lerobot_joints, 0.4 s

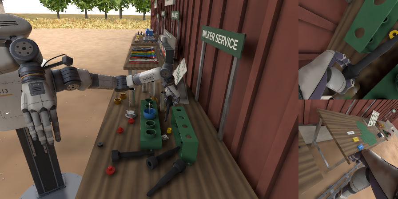R joints 114 6 -82 91 -103 97 -96, 509 91 329, 0 0 -100, 100 0 0, 96, tips 15 -12 123, 21 106 124, 4 106 125, -13 107 122, -28 104 102. L joints -39 63 71 83 48 -100 1, 207 768 115, -43 -10 -90, -61 -70 37, 29, tips 15 -25 123, 24 -70 125, 5 -68 124, -11 -43 56, -22 -42 51. Torso joints 585. Base. Camera 1042 86 641, -76 48 -43, 53 85 1
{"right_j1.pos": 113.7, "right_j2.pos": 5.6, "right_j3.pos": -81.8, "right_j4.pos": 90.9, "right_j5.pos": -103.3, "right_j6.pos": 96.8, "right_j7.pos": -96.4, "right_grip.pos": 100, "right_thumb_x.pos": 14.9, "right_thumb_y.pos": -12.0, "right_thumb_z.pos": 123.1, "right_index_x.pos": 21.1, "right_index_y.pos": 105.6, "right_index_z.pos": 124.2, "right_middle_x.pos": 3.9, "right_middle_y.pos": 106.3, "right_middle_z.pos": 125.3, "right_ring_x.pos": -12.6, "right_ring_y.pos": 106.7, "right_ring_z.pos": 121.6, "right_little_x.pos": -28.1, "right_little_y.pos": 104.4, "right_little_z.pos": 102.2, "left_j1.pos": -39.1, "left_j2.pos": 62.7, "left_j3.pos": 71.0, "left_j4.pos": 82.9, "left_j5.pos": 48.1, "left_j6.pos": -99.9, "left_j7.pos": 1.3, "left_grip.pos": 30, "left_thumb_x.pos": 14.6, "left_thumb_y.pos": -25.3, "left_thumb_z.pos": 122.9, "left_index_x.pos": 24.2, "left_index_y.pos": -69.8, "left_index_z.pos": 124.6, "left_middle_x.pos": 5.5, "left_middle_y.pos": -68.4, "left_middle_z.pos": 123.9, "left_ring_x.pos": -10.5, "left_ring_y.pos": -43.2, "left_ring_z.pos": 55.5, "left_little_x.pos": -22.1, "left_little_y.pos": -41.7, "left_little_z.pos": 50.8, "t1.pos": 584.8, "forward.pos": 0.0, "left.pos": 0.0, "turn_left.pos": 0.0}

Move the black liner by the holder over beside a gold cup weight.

{"right_j1.pos": 113.7, "right_j2.pos": 5.7, "right_j3.pos": -81.8, "right_j4.pos": 91.1, "right_j5.pos": -103.2, "right_j6.pos": 96.9, "right_j7.pos": -96.3, "right_grip.pos": 100, "right_thumb_x.pos": 14.9, "right_thumb_y.pos": -12.0, "right_thumb_z.pos": 123.1, "right_index_x.pos": 21.1, "right_index_y.pos": 105.6, "right_index_z.pos": 124.2, "right_middle_x.pos": 3.9, "right_middle_y.pos": 106.3, "right_middle_z.pos": 125.3, "right_ring_x.pos": -12.6, "right_ring_y.pos": 106.7, "right_ring_z.pos": 121.6, "right_little_x.pos": -28.1, "right_little_y.pos": 104.3, "right_little_z.pos": 102.2, "left_j1.pos": -39.0, "left_j2.pos": 53.8, "left_j3.pos": 91.0, "left_j4.pos": 95.2, "left_j5.pos": 48.4, "left_j6.pos": -105.6, "left_j7.pos": 0.6, "left_grip.pos": 15, "left_thumb_x.pos": 20.5, "left_thumb_y.pos": -64.4, "left_thumb_z.pos": 105.8, "left_index_x.pos": 21.0, "left_index_y.pos": -48.8, "left_index_z.pos": 117.4, "left_middle_x.pos": 5.1, "left_middle_y.pos": -50.5, "left_middle_z.pos": 116.7, "left_ring_x.pos": -10.7, "left_ring_y.pos": -43.6, "left_ring_z.pos": 55.3, "left_little_x.pos": -21.6, "left_little_y.pos": -41.6, "left_little_z.pos": 50.7, "t1.pos": 584.9, "forward.pos": -0.1, "left.pos": 0.0, "turn_left.pos": 0.0}
